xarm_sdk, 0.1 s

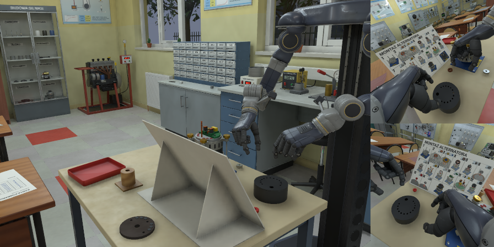R 451 24 955, -6 40 -92, 96 27 5, 30, tips 15 15 124, 15 78 126, 7 43 74, -10 40 66, -21 40 60. L 433 169 975, 5 -35 -94, -94 30 -16, 30, tips 15 -16 125, 15 -78 125, 6 -44 74, -10 -40 66, -21 -39 59. Base. Camera 1110 864 1360, -41 -87 -28, -90 43 -3
right.set_servo_cartesian([451.2, 23.7, 954.6, 177.0, -23.5, 106.8])
right.set_gripper_position(266)
right.move_thumb(14.8, 15.5, 124.5)
right.move_index(15.3, 77.7, 125.6)
right.move_middle(6.6, 43.4, 73.9)
right.move_ring(-10.0, 40.5, 66.2)
right.move_little(-21.0, 39.6, 59.6)
left.set_servo_cartesian([432.9, 168.9, 975.3, -170.3, -18.4, -110.6])
left.set_gripper_position(262)
left.move_thumb(15.0, -16.4, 124.5)
left.move_index(15.4, -77.8, 125.4)
left.move_middle(5.7, -44.0, 73.9)
left.move_ring(-9.6, -40.5, 65.8)
left.move_little(-21.5, -39.4, 59.4)
base.move(0.0, 0.0, 0.0)

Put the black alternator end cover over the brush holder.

right.set_servo_cartesian([461.4, 51.6, 929.0, 179.2, -27.2, 99.6])
right.set_gripper_position(265)
right.move_thumb(14.9, 15.4, 124.4)
right.move_index(14.8, 77.8, 125.5)
right.move_middle(6.6, 43.4, 74.0)
right.move_ring(-10.1, 40.6, 65.7)
right.move_little(-21.2, 39.3, 59.0)
left.set_servo_cartesian([439.5, 192.3, 954.0, -175.1, -24.3, -94.1])
left.set_gripper_position(263)
left.move_thumb(15.1, -16.1, 124.5)
left.move_middle(5.7, -44.0, 73.8)
left.move_ring(-9.7, -40.8, 65.8)
left.move_little(-21.4, -39.2, 60.0)
base.move(0.1, -0.1, 0.0)
